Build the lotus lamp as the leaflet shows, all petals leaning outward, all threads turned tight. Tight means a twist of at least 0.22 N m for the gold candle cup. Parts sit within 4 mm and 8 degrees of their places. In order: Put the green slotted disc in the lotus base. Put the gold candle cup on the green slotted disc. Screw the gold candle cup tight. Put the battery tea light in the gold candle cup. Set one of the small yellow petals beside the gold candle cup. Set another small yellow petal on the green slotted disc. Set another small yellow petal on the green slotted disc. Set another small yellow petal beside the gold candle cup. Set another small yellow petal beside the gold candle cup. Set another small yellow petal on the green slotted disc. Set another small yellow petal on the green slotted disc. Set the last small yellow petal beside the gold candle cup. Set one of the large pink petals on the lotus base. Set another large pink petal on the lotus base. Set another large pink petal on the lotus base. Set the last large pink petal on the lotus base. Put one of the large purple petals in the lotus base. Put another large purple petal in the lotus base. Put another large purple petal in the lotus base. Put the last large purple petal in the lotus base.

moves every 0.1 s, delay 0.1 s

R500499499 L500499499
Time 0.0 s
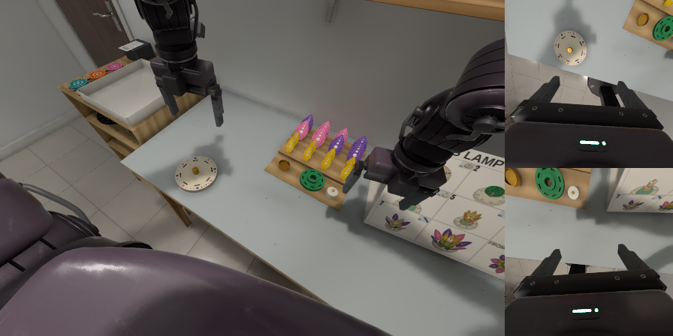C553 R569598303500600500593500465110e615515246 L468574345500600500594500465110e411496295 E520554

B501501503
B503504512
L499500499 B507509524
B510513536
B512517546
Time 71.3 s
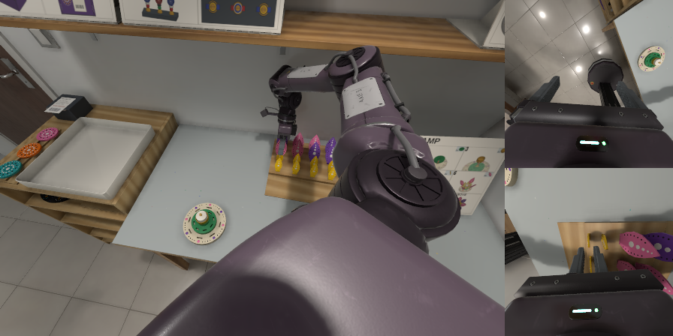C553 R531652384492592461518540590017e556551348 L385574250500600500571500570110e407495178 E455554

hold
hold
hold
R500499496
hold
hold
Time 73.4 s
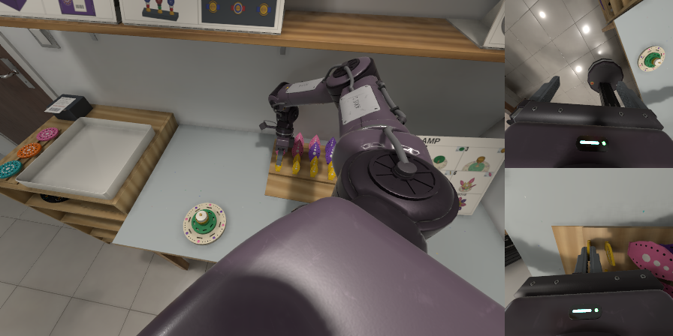C553 R530664379492591460519541589003e556556347 L385574250500600500571500570110e407495178 E455554

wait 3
R501495498
R501491499
R500487499
R499485497
R491482489
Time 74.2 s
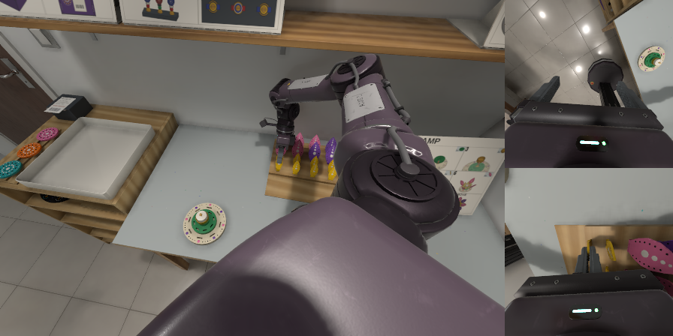C553 R530660379492591460519541589003e558554347 L385574250500600500571500570110e407495178 E455554

R481480479501499500500e513486497
R470481470502494501500e512489497
R461483466503488502500e504494500
R456487465506478503500e493494501
R453489465508469504500e483492507
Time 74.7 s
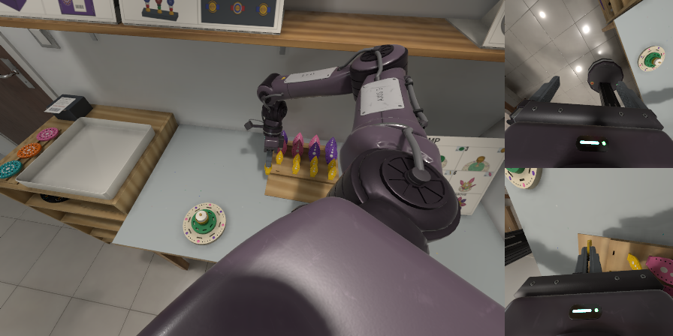C553 R515651366495593464505536593003e564549345 L385574250500600500571500570110e407496178 E455554

R452491465508463504500e472493510
R453492466508461503500e462493510
R453492466507461502500e452490509
R454491466505461501500
R454491466504461499500
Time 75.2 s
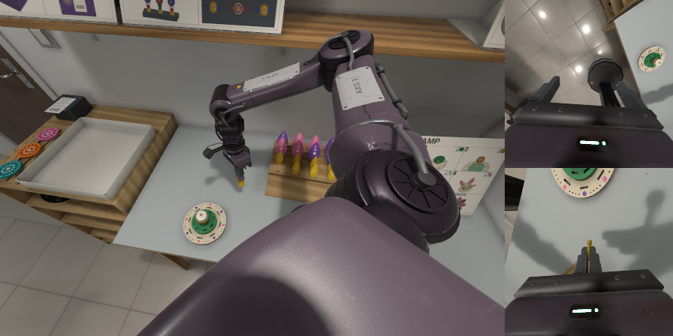C553 R488647347511597480439522576003e548545349 L385574250500600500571500570110e407495178 E455554

R453491467504461498500
R453491466502461496500e424483485
R453491466501461494500e418481473
R454492467500462493500e422489464
R455496466499465493500e430497458
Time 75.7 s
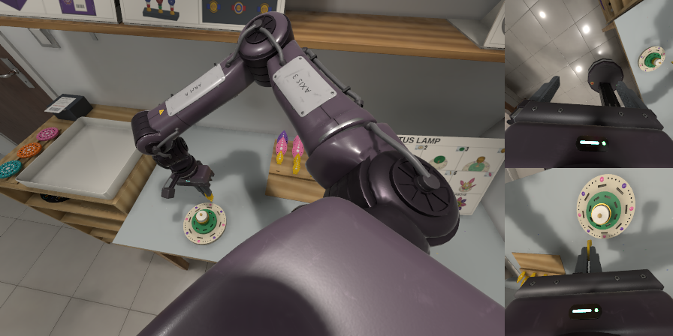C553 R462642329527596499405527514003e510537344 L385574250500600500571500570110e408495178 E455554

R461504468499474495500e441498455
R470514472499484497500e455506460
R484522482499492499500
R497527491500497500500
R505525498
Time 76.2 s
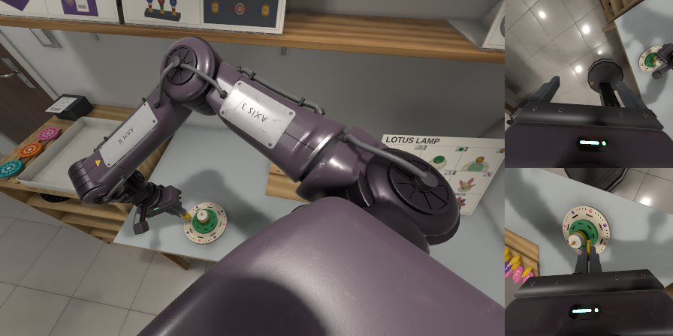C553 R446649316534594508409535479003e482539325 L386574250500600500571500570110e408495179 E455554

R506518500
R505509500
hold
hold
hold
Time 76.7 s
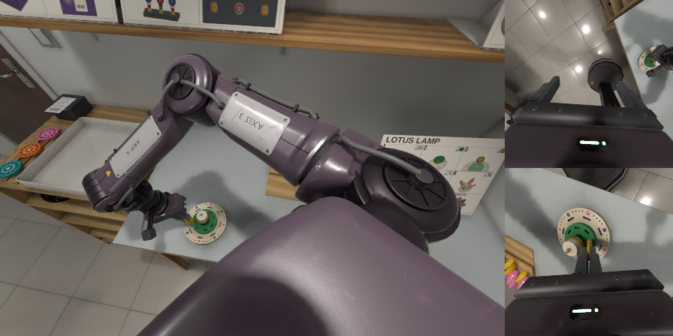C553 R447656315533594508408534479003e481544324 L385574250500600500571500570110e408495178 E455554

hold
hold
R502500501
R503500502
R503499502
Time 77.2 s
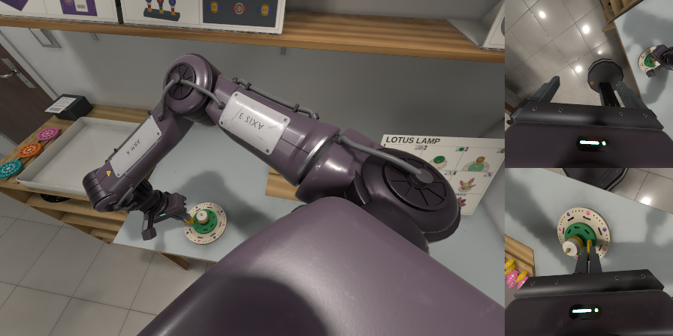C553 R447656315533594508408534479003e481544324 L385574250500600500571500570110e408495178 E455554

R502499501
hold
hold
R501502500
R500504499
R501505499
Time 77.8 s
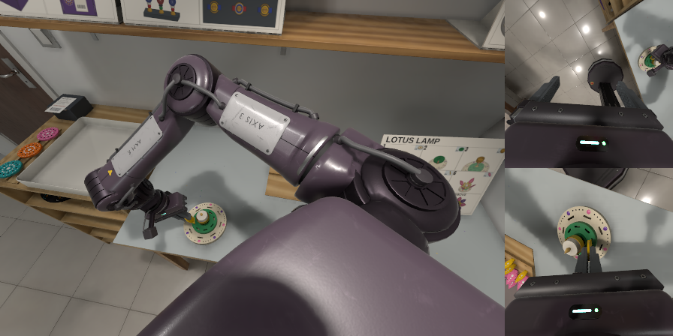C553 R447657316533594508408534479003e481545324 L385574250500600500571500570110e408495178 E455554

R501505500
hold
hold
hold
R501504500500500498500
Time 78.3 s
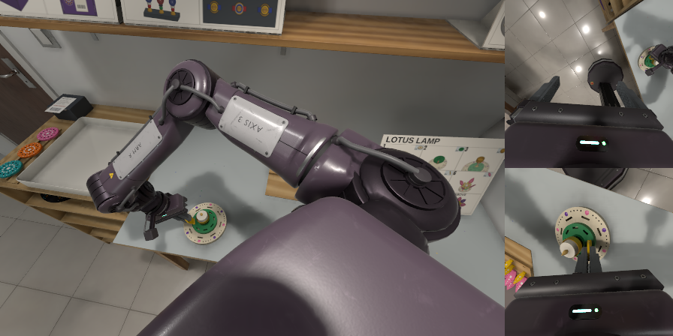C553 R447658316533594508408534479003e480546324 L385574250500600500571500570110e408495178 E455554

R500507500501500496513
R500505500501499497500
R501501500
hold
hold
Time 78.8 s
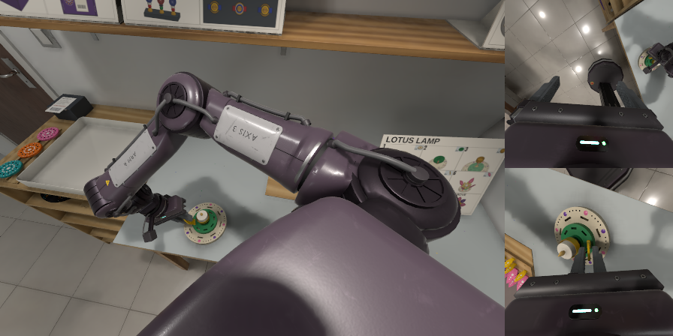C553 R447661316537592509410538479016e478549320 L385574250500600500571500570110e408495178 E455554

hold
R501498499
R499493499
R497487498
R495482498
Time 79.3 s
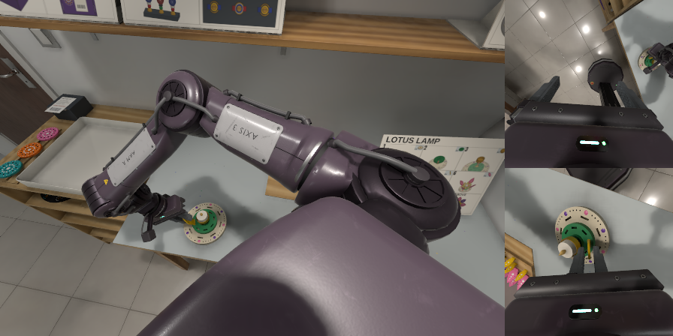C553 R446659316537592509410538479016e478548320 L385574250500600500571500570110e408495178 E455554

R495478499
R501472502
R509468508
R523471519
R535477529500501500500e529476526
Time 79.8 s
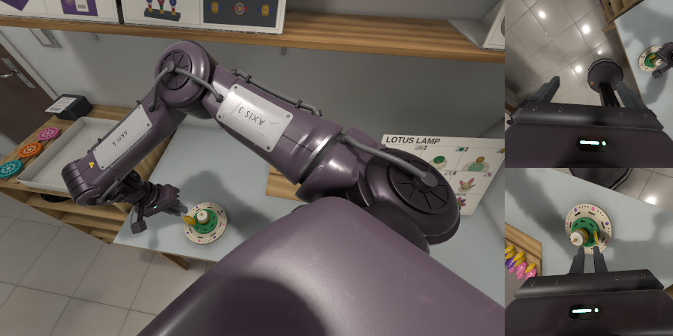C553 R447644318537593509410538479016e480539323 L386574250500600500571500570110e408495178 E455554

R543488535500504501500e537481530
R546497537501509503500
R545503537502519507500
R544505537502530510500
R544506536501537511500
